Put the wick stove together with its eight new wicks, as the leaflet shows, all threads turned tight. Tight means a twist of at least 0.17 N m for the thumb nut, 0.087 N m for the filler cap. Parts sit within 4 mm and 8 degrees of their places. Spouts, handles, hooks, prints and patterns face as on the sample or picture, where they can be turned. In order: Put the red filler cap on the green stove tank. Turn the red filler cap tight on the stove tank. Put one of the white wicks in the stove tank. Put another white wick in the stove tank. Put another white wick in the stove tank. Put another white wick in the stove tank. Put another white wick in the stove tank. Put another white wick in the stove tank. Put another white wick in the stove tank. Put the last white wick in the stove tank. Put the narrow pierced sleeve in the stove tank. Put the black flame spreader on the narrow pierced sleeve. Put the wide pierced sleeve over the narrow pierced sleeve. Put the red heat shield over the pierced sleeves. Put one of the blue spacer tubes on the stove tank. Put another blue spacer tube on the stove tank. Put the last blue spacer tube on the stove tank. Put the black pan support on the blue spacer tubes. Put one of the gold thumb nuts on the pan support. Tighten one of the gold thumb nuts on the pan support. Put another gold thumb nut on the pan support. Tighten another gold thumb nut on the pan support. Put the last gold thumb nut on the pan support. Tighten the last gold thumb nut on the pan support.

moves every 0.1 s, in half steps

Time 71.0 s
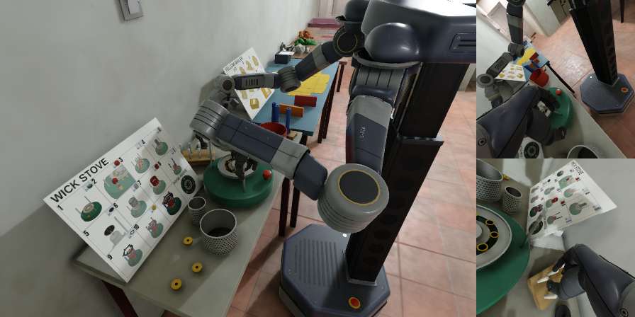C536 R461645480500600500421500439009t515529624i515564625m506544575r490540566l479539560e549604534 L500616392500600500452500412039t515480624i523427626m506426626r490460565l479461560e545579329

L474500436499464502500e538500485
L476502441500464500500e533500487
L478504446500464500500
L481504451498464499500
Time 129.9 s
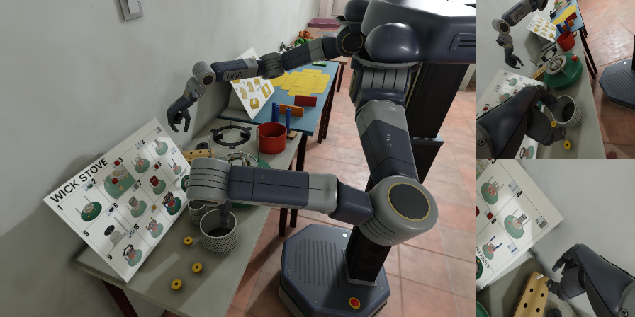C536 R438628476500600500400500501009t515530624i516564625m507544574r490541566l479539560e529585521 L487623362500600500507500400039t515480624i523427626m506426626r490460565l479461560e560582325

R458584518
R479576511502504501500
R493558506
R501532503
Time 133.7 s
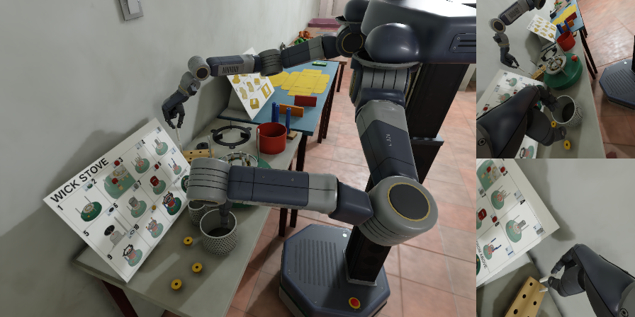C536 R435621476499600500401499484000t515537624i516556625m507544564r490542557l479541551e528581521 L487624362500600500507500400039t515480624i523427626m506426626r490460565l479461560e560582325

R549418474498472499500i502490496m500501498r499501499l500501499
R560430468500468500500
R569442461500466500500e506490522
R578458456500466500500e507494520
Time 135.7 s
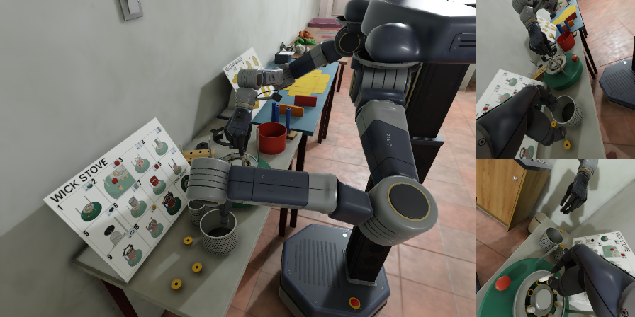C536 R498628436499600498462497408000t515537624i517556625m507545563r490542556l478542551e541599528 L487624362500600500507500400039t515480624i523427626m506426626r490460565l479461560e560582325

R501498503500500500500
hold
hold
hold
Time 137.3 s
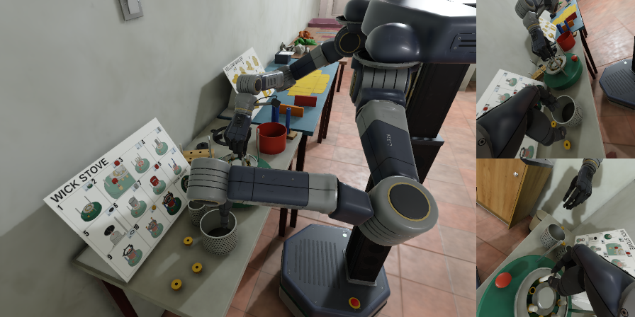C536 R497633437499600500462499407000t516537624i516557625m507545563r490543556l478542551e542601528 L487624362500600500507500400039t515480624i523427626m506426626r490460565l479461560e560582325

R504522501
R503526503
R501530503
R502530501
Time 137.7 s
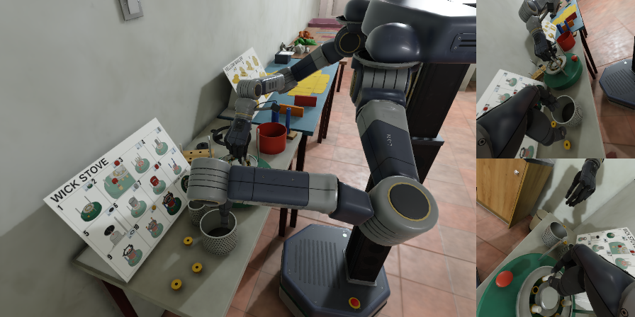C536 R497638437499600500462499407000t516538624i516557625m507545563r490543556l478542551e544603527 L487623362500600500507500400039t515480624i523427626m506426626r490460565l479461560e560582325

R502530501e504506500
R503530503
R503526503
R502516501
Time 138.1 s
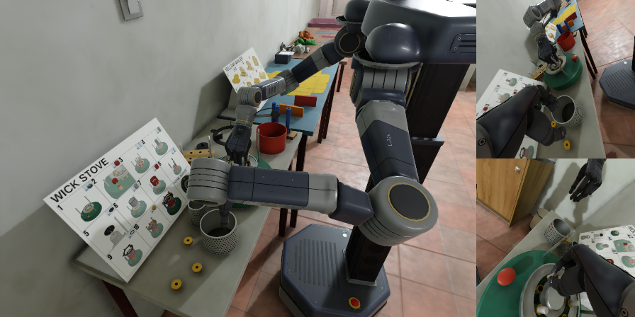C536 R497644437499600499462499407000t516537624i516556625m507545563r490543556l478542551e546605527 L487624362500600500507500400039t515480624i523427626m506426626r490460565l479461560e560582325

hold
hold
hold
R503504503t500504499i501495499
R503500503t499500500i500500501
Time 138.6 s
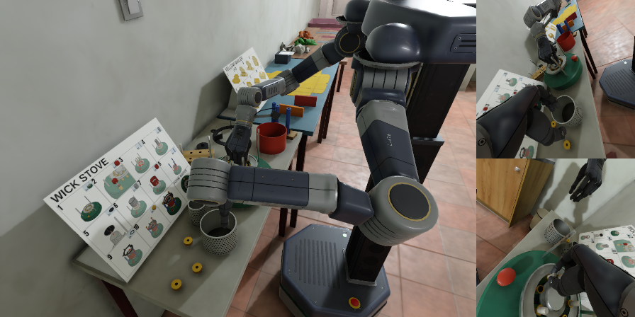C536 R497644436499600499462499407000t516537624i516557625m507545562r490543556l478542551e546605527 L487624362500600500507500400039t515480624i523427626m506426626r490460565l479461560e559582325

R501498503t500498500i500501500
R501496503t500497500i499502499
R501478503500502500500t500496500i499503499
R501452503500504500500t500495500i499505500m500500502r500499502l500499501
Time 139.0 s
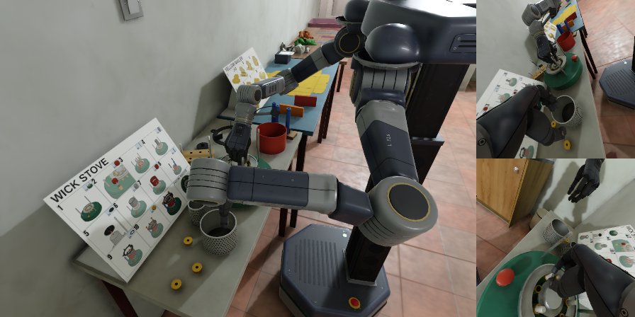C536 R497640437499600500461500408004t516533624i516560625m507545563r490543556l478541551e545604527 L487624362500600500507500400039t515480624i523427626m506426626r490460565l479461560e560582325

R494428509500510500500m500497504r500500504l501498505
R483414517497518501500t500497500i500503500m500500505r500499504l500499504
R467418530497522501500m500498506r500499503l500499503e478462513
R454432540500526500500i500501500m499500507r500497504l500499504e481460516
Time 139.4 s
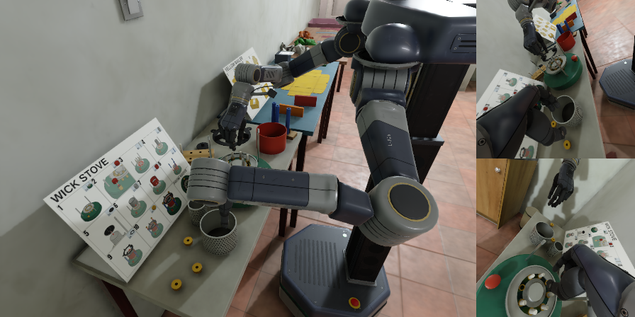C536 R491623442499600499448498414008t516530624i515564625m507543569r490542561l478539555e541597529 L487623362500600500507500400039t515480624i523427626m506426626r490460565l479461560e560582325

R445448547499530502500r500498505l501499504e489470513
R442462550497532501500m500501503r500499503e493480512
R436474552497534501500m500501502r500500502l501500502e496484511
R430480558499534502500
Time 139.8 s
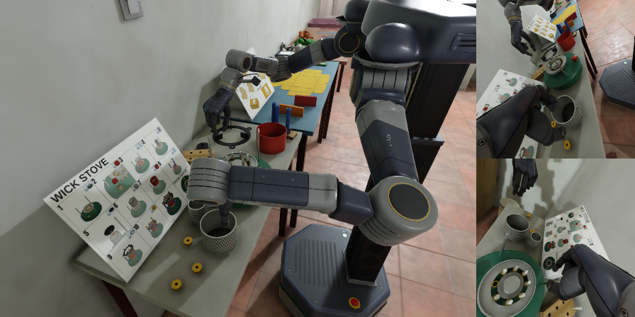C536 R477615453498600498429497430009t516530624i515564625m506544574r490540565l479539559e539592532 L487623362500600500507500400039t515480624i523427626m506426626r490460565l479461560e560582325

R426486563499534504500
R423494564499532504500
R420498565499530502500
R423504564499530502500e489482500
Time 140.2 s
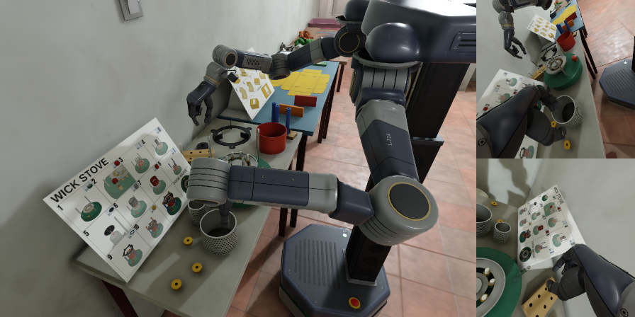C536 R459614467496600498414496450009t516530624i515564625m506544574r490540566l479539560e538590533 L487623362500600500507500400039t515480624i523427626m506426626r490460565l479461560e560582325

R424510562499532504500
R426518561499534504500
R435526556499536504500
R442534550500536504500
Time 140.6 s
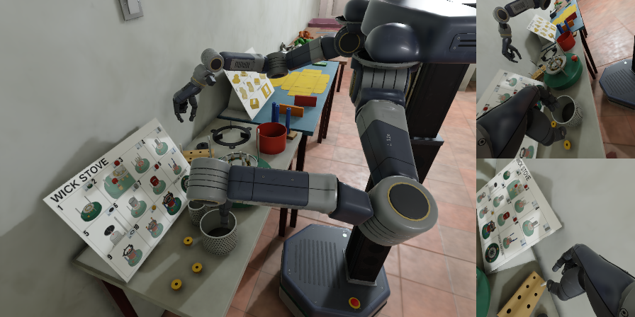C536 R444618479494600498404494471009t516530624i515564625m506544574r490540566l479539560e535588531 L487623362500600500507500400039t515480624i523427626m506426626r490460565l479461560e560582325

R446550545500532504500
R450566538499528504500
R462580530499526502500e494512472
R474588522501524503500e495514470
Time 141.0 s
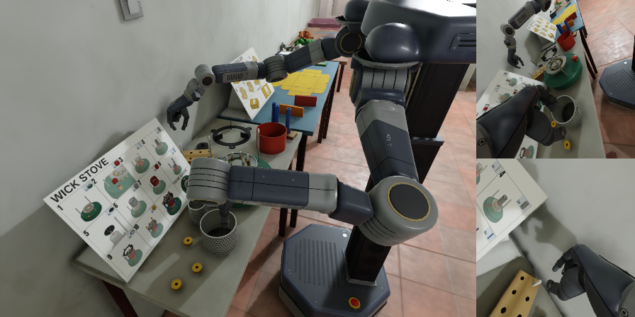C536 R432635488493600499400493496009t516530624i515564625m506544574r490540566l479539560e533589525 L487623362500600500507500400039t515480624i523427626m506426626r490460565l479461560e560582325

R487576512501518503500
R499556504501512503500
R504530501501506503500
hold
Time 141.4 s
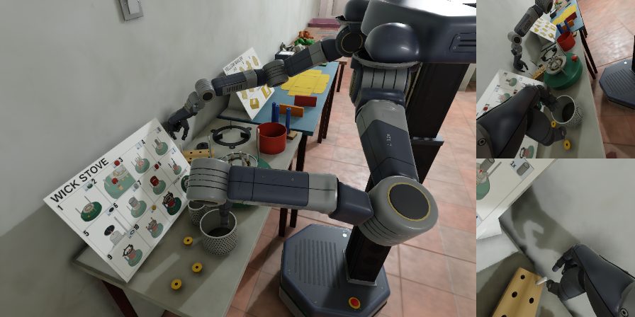C536 R431645489491600500400491504009t516530624i515564625m506544574r490540566l479539560e534593521 L487624362500600500507500400039t515480624i523427626m506426626r490460565l479461560e560582325

hold
hold
R506518496
R507536492
R506538496
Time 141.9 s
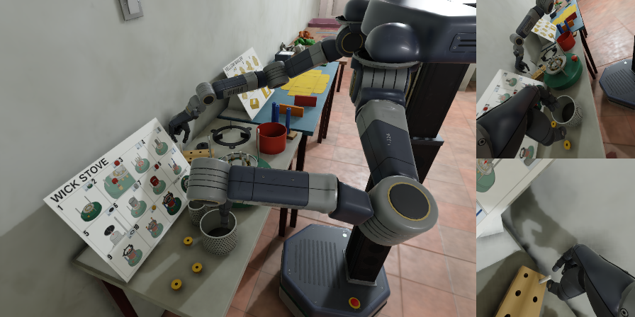C536 R431650488491600501400491504009t516530624i515564625m506544574r490540566l479539560e534594520 L487624362500600500507500400039t515480624i523427626m506426626r490460565l479461560e560582325

R503532499
R504520500
R504504501
hold
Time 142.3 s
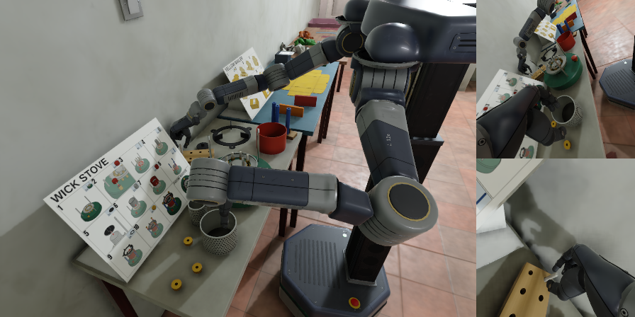C536 R432654488491600500400491503009t516530624i515564625m506544574r490540566l479539560e534596518 L487624362500600500507500400039t515480624i523427626m506426626r490460565l479461560e560582325

hold
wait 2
Rt499504500i500495500
hold
Ri501495500
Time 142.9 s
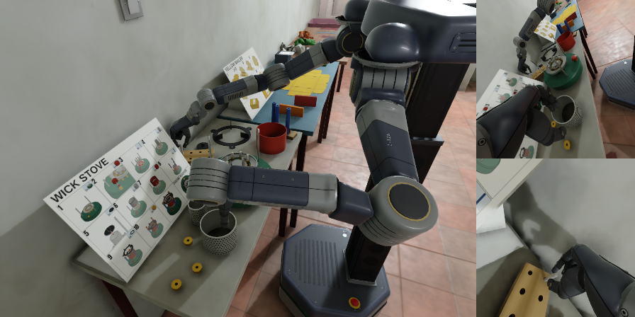C536 R431654488491600501400491503005t515532624i515561626m506544574r490540566l479539560e534596518 L487624362500600500507500400039t515480624i523427626m506426626r490460565l479461560e560582325

Rt500503500i501495500
Rt500503500i500495500
Rt500503500i500495500
Rt500504500i500494500
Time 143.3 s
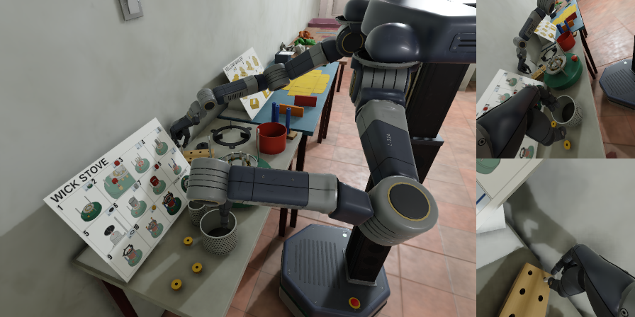C536 R431654488491600501400491503000t515535624i516556626m506544574r490540566l479539560e534596518 L487624362500600500507500400039t515480624i523427626m506426626r490460565l479461560e560582325

Rt501502499i501496498
Rt501505498i501494497m500500497r500501498l500501498
Rt501506498r500500497l501500497
R504486501t501508498i501494498m500500497r500500497l501500497
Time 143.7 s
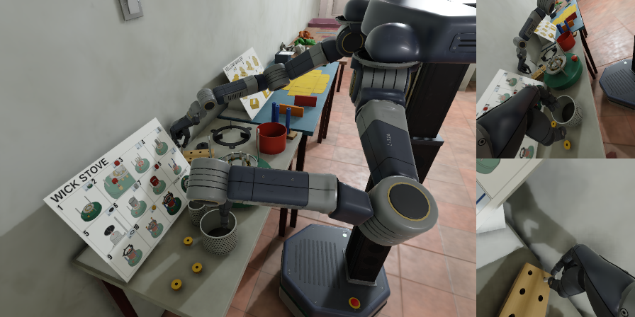C536 R432654488491600501400491503000t515536624i516554625m506544572r490540563l479539557e534596518 L487624362500600500507500400039t515480624i523427626m506426626r490460565l479461560e560582325

R504464501m500500497r500500497l501500497
R504438500m500500497r500500497
R510420496i501493498m500500497r500500497l500501498e493474523
R526412489
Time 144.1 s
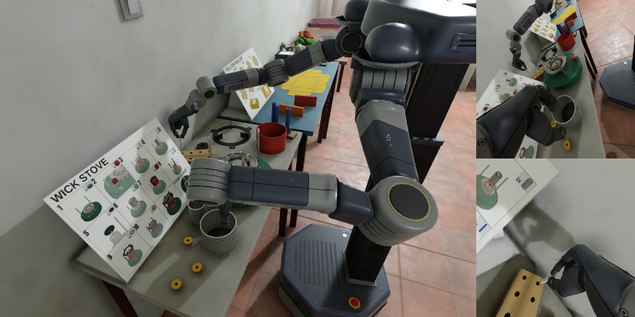C536 R433639487491600501400491504000t515537624i516555625m506544568r490540560l479540554e534593522 L487624362500600500507500400039t515480624i523427626m506426626r490460565l479461560e560582325

R544412475i501492498m500500497r500501498l500501498
R562424462t501508498i502491497m500500497
R576442455499502502500t501509498i502490497m500500497r500501498l500501498
R587460448t501510497i502490496m500501498e514512514
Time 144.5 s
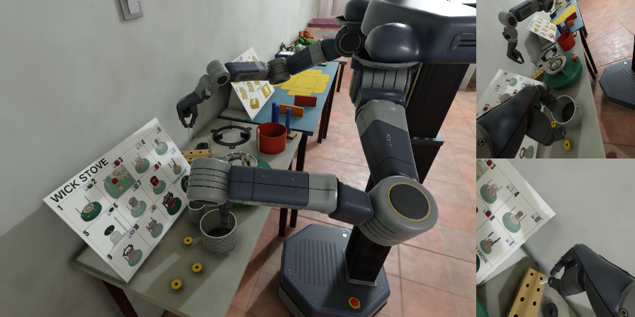C536 R445625480490599500401490504000t515537624i517554626m506544565r490541558l479541553e537593528 L487623362500600500507500400039t515480624i523427626m506426626r490460565l479461560e560582325

R593474444t501511496i501489496m500501498r500501498e510512506
R594484442t501512496l500501499e510516497
R594492442r499501499e508520490
R594498441e506520485
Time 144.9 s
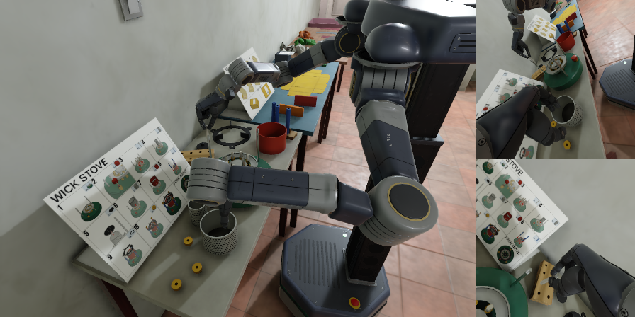C536 R467621465489599500401489505000t515537624i516554626m506545563r490542556l478542551e539596528 L487624362500600500507500400039t515480624i523427626m506426626r490460565l479461560e560582325

R594502441500498500500e504520480
R594504441e502520473
R594506441e500518468
R594510442e498518462
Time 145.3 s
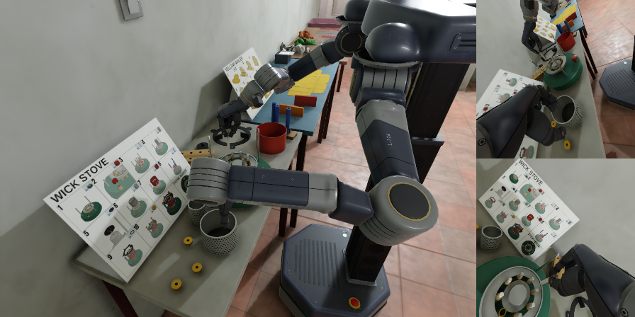C536 R488622452489599500401489504000t515537624i516554626m506545563r490542556l478542551e540601523 L487623362500600500507500400039t515480624i523427626m506426626r490460565l479461560e560582325

R593516444500500500500e497520458
R579522452e500520461
R556528468e507518472
R533526483e508512486
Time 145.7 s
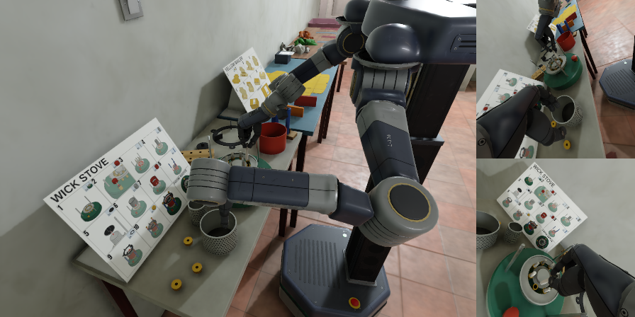C536 R503627442489599500401489504000t515537624i516554626m506545563r490542556l478542551e541605516 L487623362500600500507500400039t515480624i523427626m506426626r490460565l479461560e560582325

hold
hold
hold
hold
hold
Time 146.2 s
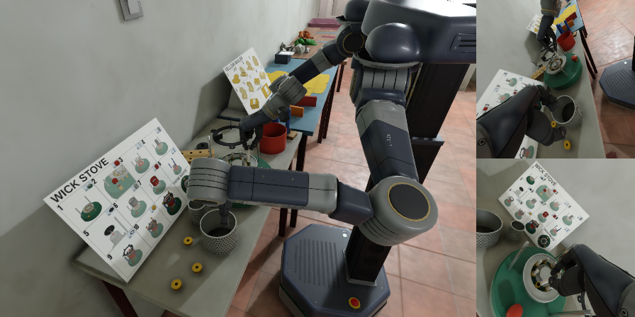C536 R503628442489599500401489504000t515537624i516554626m506545563r490542556l478542551e541606515 L487624362500600500507500400039t515480624i523427626m506426626r490460565l479461560e560582325

R499506504494500498500
R497514507490500494500
R500512506491500496500t503511497i502488496r500501499
R501510503
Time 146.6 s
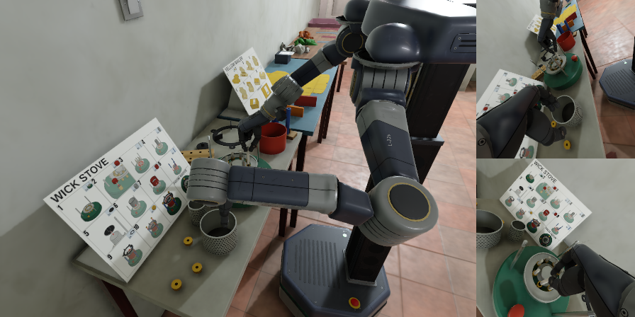C536 R502630442491600495400492505000t515537624i516554626m506545563r490542556l478542551e544608518 L487624362500600500507500400039t515480624i523427626m506426626r490460565l479461560e560582325

R502512501500500500500
R502516501
R504512501
hold
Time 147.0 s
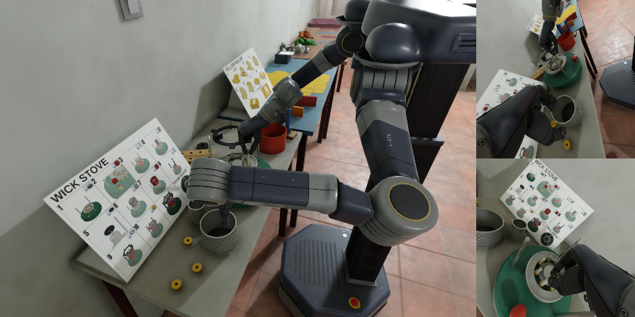C536 R502633442491600495400492505000t515537624i516554626m506545563r490543556l478542551e545609518 L487623362500600500507500400039t515480624i523427626m506426626r490460565l479461560e560582325

hold
hold
R502512501
R502524501
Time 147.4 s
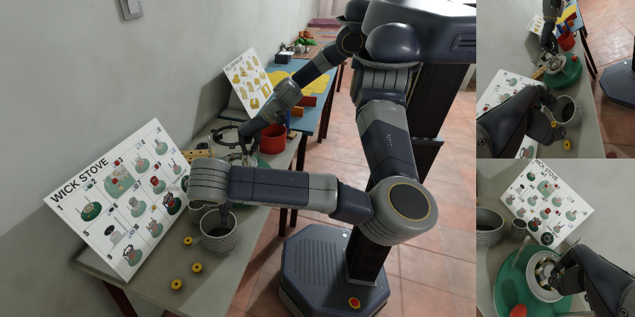C536 R502634442491599495400492505000t515537624i516554626m506545563r490543556l478542551e546609518 L487624362500600500507500400039t515480624i523427626m506426626r490460565l479461560e560582325

R504530501
R504532501
R503534503
R501534503e510506506
